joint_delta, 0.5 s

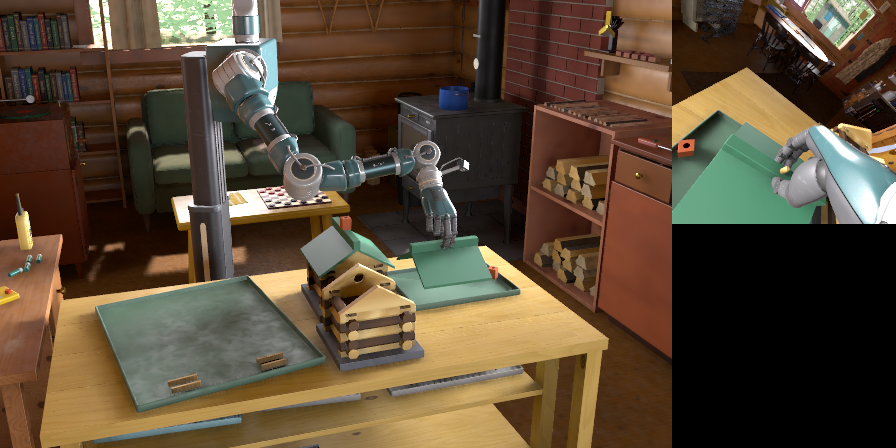R joints 39 30 -35 77 5 -95 84, 621 -320 130, 1 0 -100, 40 -92 0, 13, tips 15 32 124, 24 60 126, 6 61 125, -10 40 60, -21 40 54. Torso joints 823. Base. Camera 612 -2088 810, -14 93 -34, 99 14 -2

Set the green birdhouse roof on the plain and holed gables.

R540554511465565582375487t501515495i499492498m499494497r500500497l500500498 B500500500
